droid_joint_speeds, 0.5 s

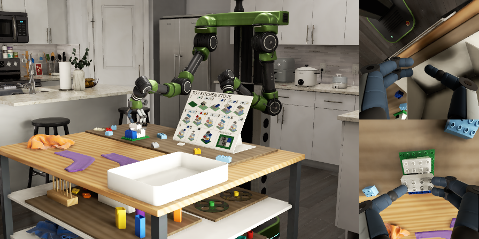R joints -8 40 62 139 104 87, 691 -206 962, -1 0 -100, -2 100 0, 44, tips 0 -31 129, 12 30 131, -12 30 131. L joints -26 -14 142 138 110 55, 342 169 994, 0 0 -100, 64 77 0, 20, tips 0 19 129, 12 -18 131, -12 -18 131. Torso joints 669. Base. Camera 2232 1605 1410, -71 -68 -18, -69 72 0

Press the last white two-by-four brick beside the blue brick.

[0.00, 0.01, -0.04, 0.01, -0.02, 0.02, 0.77, 0.000, 0.000, 0.000, 0.000, 0.000, 0.000, 0.000, 0.000, 0.000, 0.00, 0.00, 0.00, 0.00, 0.00, 0.00, 0.84, 0.000, 0.000, 0.000, 0.000, 0.000, 0.000, 0.000, 0.000, 0.000, 0.000, 0.000, 0.000, 0.000]
